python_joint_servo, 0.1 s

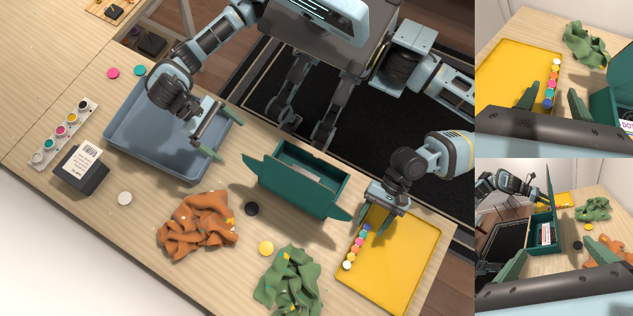R joints 113 19 -35 79 -78 90 -36, 587 -38 230, -5 84 -54, 100 7 2, 110. L joints 144 86 -105 129 -128 58 57, 548 400 73, 77 3 -64, 4 -100 0, 55. Torso joints 254. Base. Camera 889 240 1124, -28 -24 -93, -54 84 -5
right.servo_j([1.969, 0.338, -0.615, 1.384, -1.360, 1.575, -0.623])
right.gripper.move(0.110)
left.servo_j([2.508, 1.498, -1.832, 2.253, -2.232, 1.012, 0.999])
left.gripper.move(0.055)
torso.move(0.254)
base.move(0.000, 0.000, 0.000)

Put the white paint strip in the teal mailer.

right.servo_j([1.969, 0.337, -0.615, 1.383, -1.360, 1.575, -0.624])
left.servo_j([2.475, 1.462, -1.842, 2.195, -2.248, 0.957, 0.990])
left.gripper.move(0.038)
